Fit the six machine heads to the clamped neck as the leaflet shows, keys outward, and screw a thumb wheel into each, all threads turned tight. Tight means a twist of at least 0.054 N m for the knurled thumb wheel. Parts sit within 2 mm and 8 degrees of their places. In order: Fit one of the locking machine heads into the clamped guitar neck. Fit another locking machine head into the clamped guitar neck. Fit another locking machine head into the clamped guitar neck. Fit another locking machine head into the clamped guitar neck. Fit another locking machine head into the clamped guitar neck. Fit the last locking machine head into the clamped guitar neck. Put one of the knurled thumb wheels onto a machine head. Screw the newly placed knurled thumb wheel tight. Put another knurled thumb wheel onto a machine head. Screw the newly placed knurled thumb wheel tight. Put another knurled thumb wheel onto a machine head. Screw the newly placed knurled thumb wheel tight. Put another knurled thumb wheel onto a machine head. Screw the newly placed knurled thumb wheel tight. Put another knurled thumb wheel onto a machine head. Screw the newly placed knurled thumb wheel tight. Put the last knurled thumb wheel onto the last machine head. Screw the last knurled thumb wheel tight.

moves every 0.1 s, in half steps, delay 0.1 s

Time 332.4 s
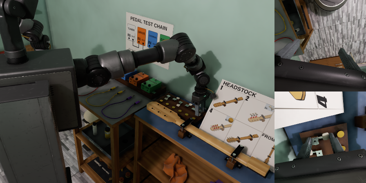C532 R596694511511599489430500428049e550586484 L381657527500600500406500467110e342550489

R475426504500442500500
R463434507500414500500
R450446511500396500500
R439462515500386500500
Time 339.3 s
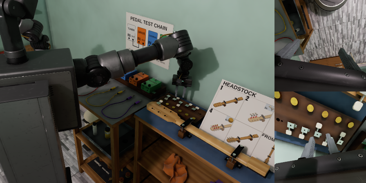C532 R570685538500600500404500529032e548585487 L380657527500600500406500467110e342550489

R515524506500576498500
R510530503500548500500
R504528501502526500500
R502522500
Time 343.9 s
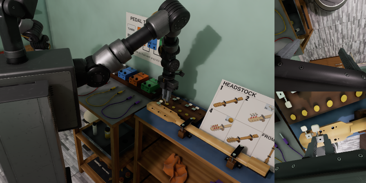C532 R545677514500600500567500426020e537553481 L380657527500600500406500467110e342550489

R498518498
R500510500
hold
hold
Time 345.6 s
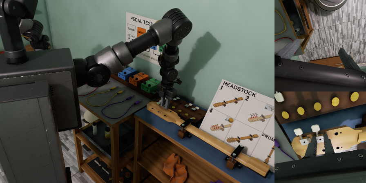C532 R545689514500600500571500430020e542563484 L381657527500600500406500467110e342550489

hold
R498500498500500500512
hold
hold
R500500500
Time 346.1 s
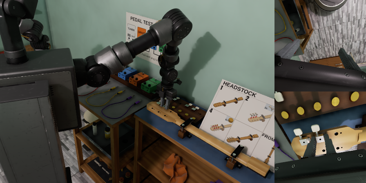C532 R545689514500600500571500430031e542563484 L381657527500600500406500467110e342550489

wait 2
R500496500
R500488500
R499474504
R503462510
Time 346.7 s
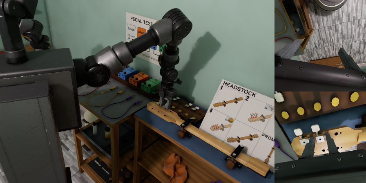C532 R545688514500600500571500430032e542563484 L381657527500600500406500467110e342550489

R508462529
R514470555
R520484582
R525496603
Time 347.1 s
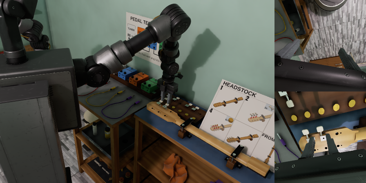C532 R547681520500600500571500430032e540559484 L380657527500600500406500467110e342550489

R530506612e495548562
R530514612e490556571
R526522601
R520532586
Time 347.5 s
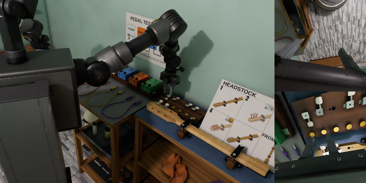C532 R553682541500600500571500430032e539568496 L381657527500600500406500467110e342550489

R515540561
R511542536
R506534517
R501522506
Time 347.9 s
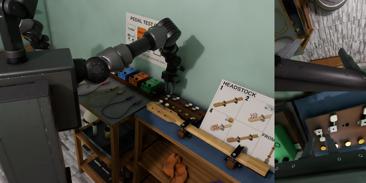C532 R556689554500600499571500430032e536579507 L381657527500600500406500467110e342550489

R500510500
hold
hold
R500500500
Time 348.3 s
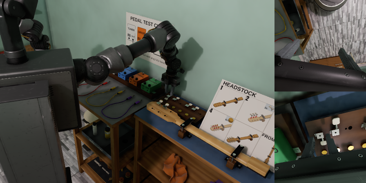C532 R556692555500600500571500430032e536582508 L381657527500600500406500467110e342550489

hold
hold
R500504500
R498510500
R498518500
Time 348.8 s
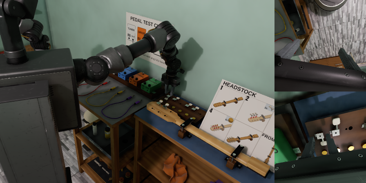C532 R556693555500600500571500430032e536582508 L380657527500600500406500467110e342550489

R500524500500502500500
R500522500
R500516500
hold
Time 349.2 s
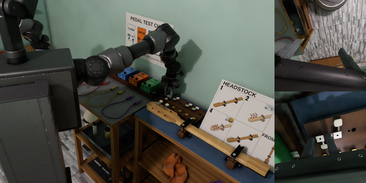C532 R556697555500600500571500429032e536585510 L381657527500600500406500467110e342550489

hold
hold
R500500500500500498468
hold
hold
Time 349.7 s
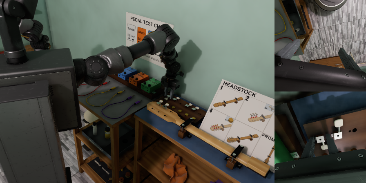C532 R556698555500600500571500429032e536586510 L380657527500600500406500467110e342550489

hold
hold
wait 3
R500488498
R500474498
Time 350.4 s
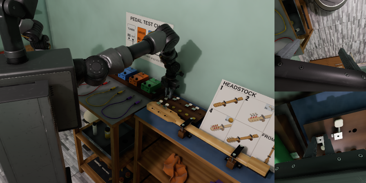C532 R556698556501600500571500429020e536586510 L381657527500600500406500467110e342550489

R498454498500504500500
R497438495500512500500
R497430490500534500500
R497430479498560502500
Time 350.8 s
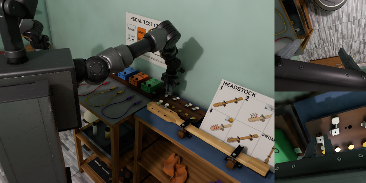C532 R556690555501600501568500427020e537580507 L381657527500600500406500467110e342550489

R499438467498586502500
R498446459500604500500
R497462449500614500500e529486438
R497476441498616500500
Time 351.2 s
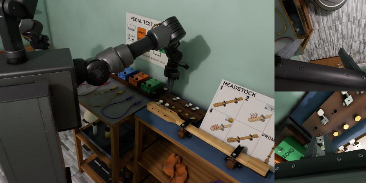C532 R556677550500600500521500402020e541574497 L380657527500600500406500467110e342550489

R495488435498616500500
R494496430500616500500
R494500428500616500500
R496500429500616502500
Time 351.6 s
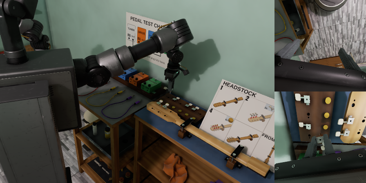C532 R555674537501600500443501418020e546573483 L380657527500600500406500467110e342550489

R496498429500616502500
R496500429500616500500
R494500428500616500500
R494500428500614500500
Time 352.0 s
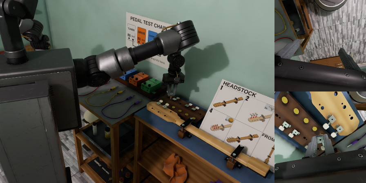C532 R554674523501600500401501484020e549570471 L381657527500600500406500467110e342550489

R496504433500606502500
R497508441500596502500
R498516459500570500500
R500524476498542500500
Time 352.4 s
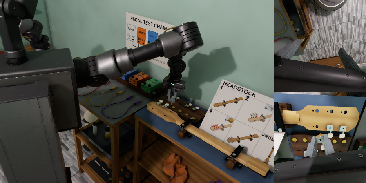C532 R553675509500600500417500555020e550569459 L380657527500600500406500467110e342550489

R499524490498518500500
R498518498500506500500
R500508500
R500502498
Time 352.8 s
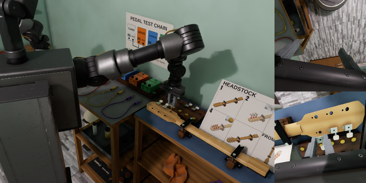C532 R553680506500600500429501570020e550571458 L381657527500600500406500467110e342550489

hold
hold
hold
R498506500
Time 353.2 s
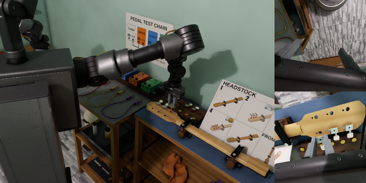C532 R553680506500600500429500570020e551571458 L380657527500600500406500467110e342550489

R498512498
R498520498
R500524500
R500526500
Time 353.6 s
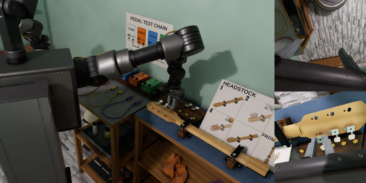C532 R553683506500600500429500570020e551572459 L380657527500600500406500467110e342550489

R500522500
R498520500
R498516498
R500514498
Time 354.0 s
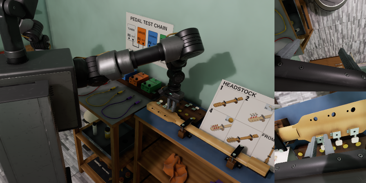C532 R553688506500600500429500570020e552575461 L381657527500600500406500467110e342550489

R500510500
hold
hold
R500502500500500500512
hold
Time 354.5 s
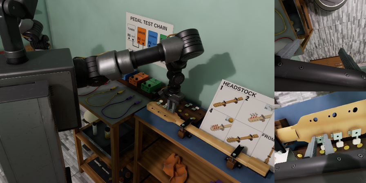C532 R553689506500600500429500570020e552576462 L380657527500600500406500467110e342550489

hold
hold
R500498500
R498488500
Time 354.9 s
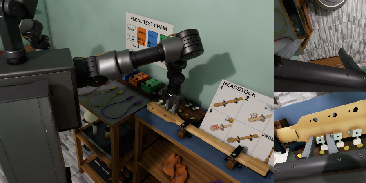C532 R553689506500600500429501570032e552576462 L381657527500600500406500467110e342550489

R500476500
R511464506
R527458512
R557468526
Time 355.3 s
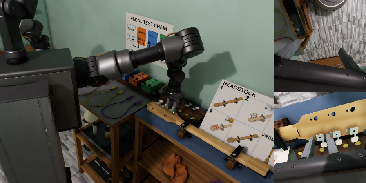C532 R554685506500600500429500570032e551574460 L381657527500600500406500467110e342550489

R583484538
R604500550
R612508551
R606522550
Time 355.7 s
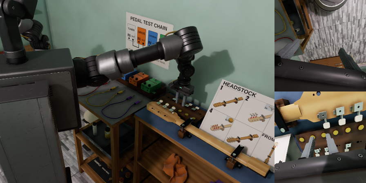C532 R569681513500600500429500570032e551575465 L380657527500600500406500467110e342550489

R591534542
R562544529
R538544516
R517536507
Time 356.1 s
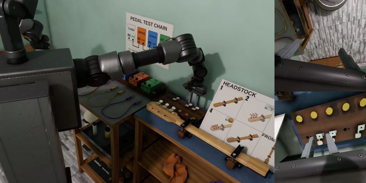C532 R587687521499600499429500570032e552587479 L381657527500600500406500467110e342550489

R506522501
R498510500
R498502500
hold
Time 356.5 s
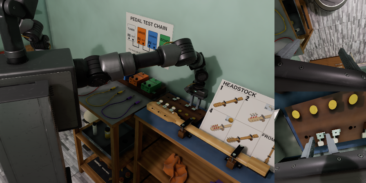C532 R590693522500600500429500570032e552592481 L381657527500600500406500467110e342550489

hold
R500504500
R500510500
R500518500
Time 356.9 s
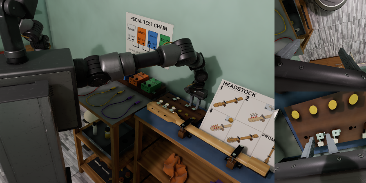C532 R590693522500600500429500570032e552592481 L381657527500600500406500467110e342550489

R500522500
R500520500
R500514498
hold
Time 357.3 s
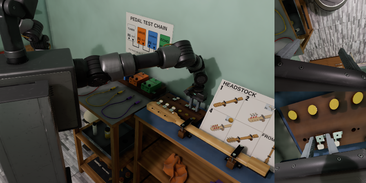C532 R590697522500600500429500570032e552595482 L381657527500600500406500467110e342550489

hold
R498500500
R498500500500500500468
hold
hold
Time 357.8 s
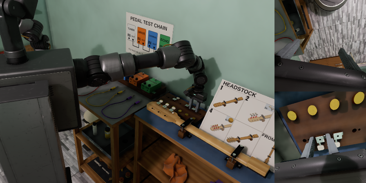C532 R590698522500600500429500570032e552595482 L380657527500600500406500467110e342550489

R500498500
hold
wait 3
R500488500
R500474500
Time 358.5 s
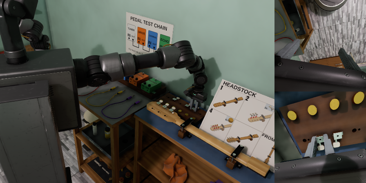C532 R590698522500600500429500570020e552595483 L381657527500600500406500467110e342550489

R498454500500496500500
R494438497500488500500
R484426496500466500500
R472424496500440502500
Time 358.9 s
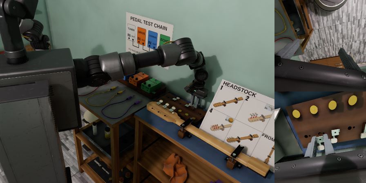C532 R589690522500600500427501568020e552590480 L381657527500600500406500467110e342550489

R458432494500414502500
R447444492500396500500
R433464488500388500500e481426481
R421480486500384502500
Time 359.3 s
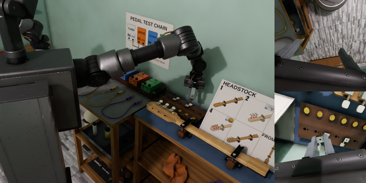C532 R582676521501600500402501520020e550576475 L381657527500600500406500467110e342550489

R415494486500384502500
R413498485500384502500
R413500485500384500500
R415500486500386500500
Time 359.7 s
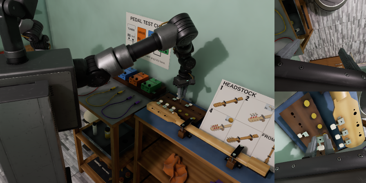C532 R565674519500600500419500442020e546564473 L380657527500600500406500467110e342550489

R411500485500384502500
R413500485500386502500
R413500487500386502500
R415500486500386500500
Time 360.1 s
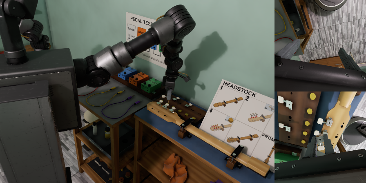C532 R548674516500600500485500401020e542557474 L380657527500600500406500467110e342550489

R421504486500394500500
R431508490500406500500
R449518492500430502500
R469524493500458502500
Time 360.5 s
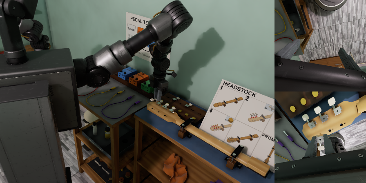C532 R532675514501600500556500417020e539555477 L380657527500600500406500467110e342550489

R484524496500482502500
R496518499
hold
hold
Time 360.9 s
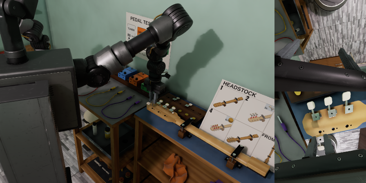C532 R528679513500600500571500430020e541558480 L381657527500600500406500467110e342550489

hold
R500500500
hold
R500504500
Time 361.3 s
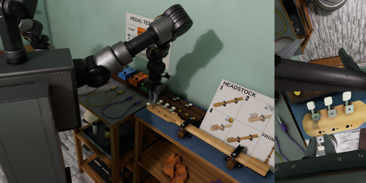C532 R528680513500600500571500430020e541559480 L380657527500600500406500467110e342550489

R500508500
R500516500
R500522500
R498526500
